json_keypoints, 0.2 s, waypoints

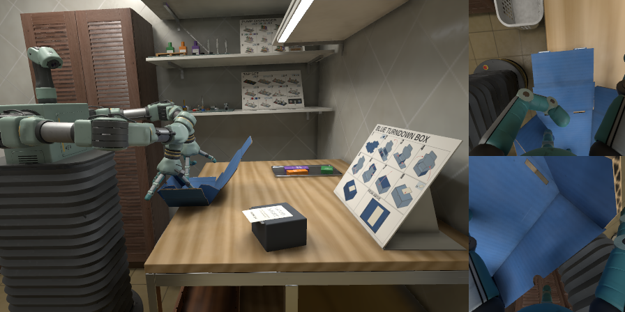R 462 -49 872, -24 -3 -97, -95 -18 24, 142, tips 0 -109 127, 96 55 129, -96 55 129. L 524 193 907, 2 26 -97, 90 42 13, 142, tips 0 112 126, -17 11 95, -98 -53 129. Base. Camera 780 -1042 1218, -5 98 -20, 100 4 -4
{"right": {"points": [491.0, -44.4, 988.3, 539.7, -33.6, 852.4, 385.2, -63.6, 891.4], "thumb": [0.0, -109.3, 126.8], "index": [96.0, 55.0, 128.8], "middle": [-95.8, 55.2, 128.5]}, "left": {"points": [521.7, 161.7, 1022.7, 596.9, 226.5, 917.3, 451.1, 158.9, 896.3], "thumb": [0.0, 111.7, 126.2], "index": [-17.5, 10.7, 94.9], "middle": [-97.6, -53.1, 128.6]}, "base": [0.0, 0.0, 0.000]}

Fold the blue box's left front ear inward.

{"right": {"points": [497.5, -43.7, 973.7, 534.0, -36.3, 833.8, 383.6, -65.2, 886.9], "thumb": [0.0, -108.2, 127.8], "index": [95.9, 54.9, 128.9], "middle": [-95.8, 55.1, 128.6]}, "left": {"points": [528.5, 213.6, 1025.4, 584.4, 295.6, 919.9, 460.9, 192.6, 899.0], "thumb": [0.0, 111.5, 126.1], "index": [-17.4, 10.7, 94.7], "middle": [-100.6, -56.1, 124.7]}, "base": [0.2, 0.0, 0.000]}
